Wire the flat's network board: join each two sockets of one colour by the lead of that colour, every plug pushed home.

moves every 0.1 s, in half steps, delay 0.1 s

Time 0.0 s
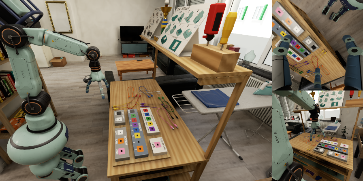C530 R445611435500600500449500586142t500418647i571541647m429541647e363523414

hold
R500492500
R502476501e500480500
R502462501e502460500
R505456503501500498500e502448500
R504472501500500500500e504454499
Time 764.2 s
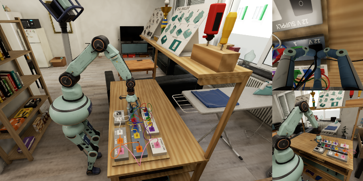C530 R498677470504600494551503586007t500486632i506503630m488506632e446542476

R499508502
R499510502
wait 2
R499508502t500516488i487491487m519486480
R499510502t499519486i484490484m522484477
R499514502i483490483m522484476
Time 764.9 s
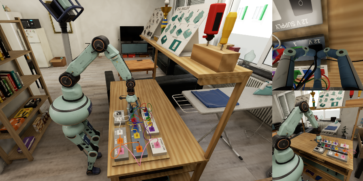C530 R498677470504600494551503586007t500486631i506503630m488506632e446542476

R499514502
R499514502m523484476
hold
Rt500518487i482489481m523487478
R499516502
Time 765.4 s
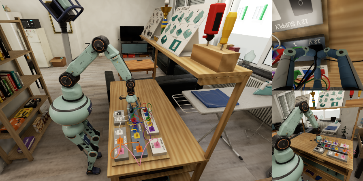C530 R498677470504600494551503586007t500486631i506503630m488506632e446542476

hold
hold
R500504502t500512492i487493489m517491487
R499506502t500503499i496498498m505497498
R499504502t500498500i501501500m499501500
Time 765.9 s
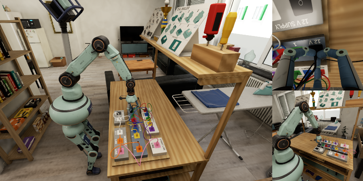C530 R498677470504600494551503586006t500486632i506503630m489506632e446542476

R499500502t500499500m499500500
R499492502t500497500i503502500m498501500
R499484502t500500499i501500500m499500500
R498478500t500494500i508505501m495503500
R500472500t500495500i509505502
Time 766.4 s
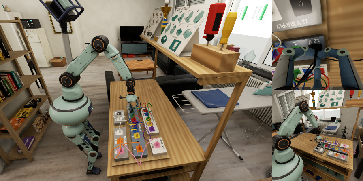C530 R498675470503600494551503586011t500483631i508504630m487507632e444540476

R500460500t500495501i510506502m494504500
R500448500i507504502
R498442500
R500444500m499501501
R500456500
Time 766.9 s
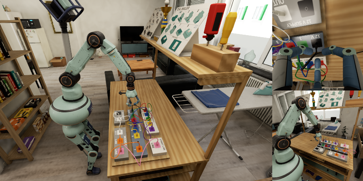C530 R497662470504600494551503586028t500478632i519511632m480511632e436533476

R500470498
R500486500
R500496500
hold
hold
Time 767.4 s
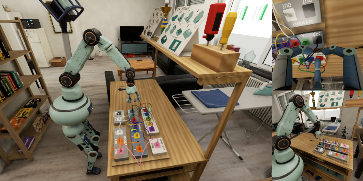C530 R498656470503600494551503586029t500478632i519511632m480512633e434531477

R503496520505502503500
R507492539510506506500
R514490558514508507500
R519490574521510510500
R522496587527514512500
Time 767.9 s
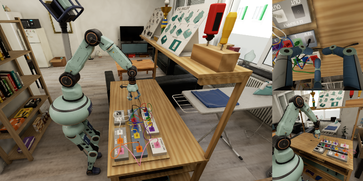C530 R500654483498600504556498583029t500478632i519511632m480512633e436533479

R528504594530516514500
R532514595534514513500
R536526592536514512500
R534540586536514512500
R533552581535514510500
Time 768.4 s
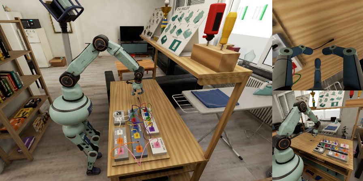C530 R508659508488593534568483572029t500478632i519511632m480512633e448545483

R529560573532514507500
R525562562528512506500
R518556549524508505500
R513548536517506502500
R510538524513504501500
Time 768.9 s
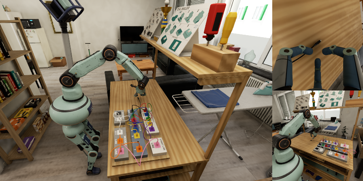C530 R513674525486582555575472560029t500478632i519511632m480512633e459561485

R506528515508504500500
R502516508
R501506504502502500500
R500504502
R500502500
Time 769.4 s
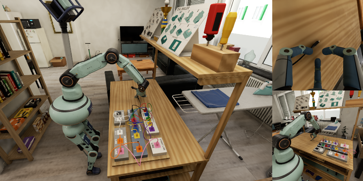C530 R514678527487580559576470557029t500478632i519511632m480512633e461565485

hold
hold
R497508507
R495518514
R492526520
R492530520
